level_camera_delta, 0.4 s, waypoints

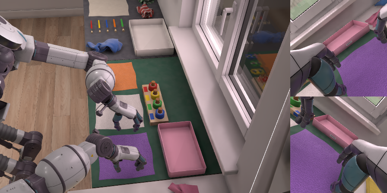R -23 1232 839, 2 100 1, 97 -3 26, 62, tips 21 17 153, 30 99 154, 6 99 155. L -36 1210 1049, 3 100 0, -100 3 -5, 56, tips 21 -20 153, 30 -96 155, 5 -96 155. Base. Camera 1287, 3 69 72, 100 -4 0

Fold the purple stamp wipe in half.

R500510500500500500499t500500500i500500500 L482529489500500500501t500500500m500500500 B500500500
